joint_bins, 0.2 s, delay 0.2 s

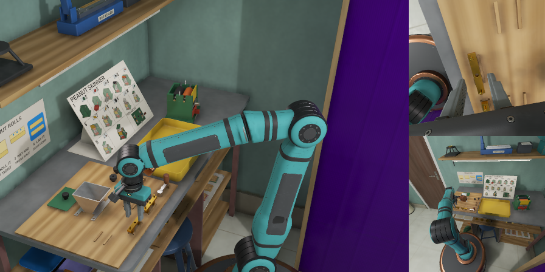R joints -99 -15 121 0 73 118, -6 427 69, 0 0 -100, 33 94 0, 36. Base. Camera -1182 163 1146, 84 3 -54, 5 -100 2

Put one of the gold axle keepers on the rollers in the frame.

128 129 131 128 124 126 83 128 128 128
